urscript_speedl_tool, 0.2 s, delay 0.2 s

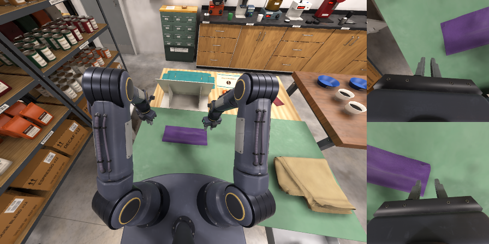R 173 722 445, -7 100 -3, 97 7 25, 35. L -217 653 452, 1 100 0, 88 -1 -48, 14. Base. Head 0 55. Camera 1589, 0 82 57, 100 0 0

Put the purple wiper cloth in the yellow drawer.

speedl(in_tool([-0.042, -0.036, 0.049, -0.02, 0.02, 0.59]), a=5) # right
rq_move(174) # right
speedl(in_tool([-0.138, -0.056, -0.086, 0.01, 0.03, -0.65]), a=5) # left
rq_move(223) # left
set_base([0.000, 0.000, 0.00])
set_head([0.00, 0.00])
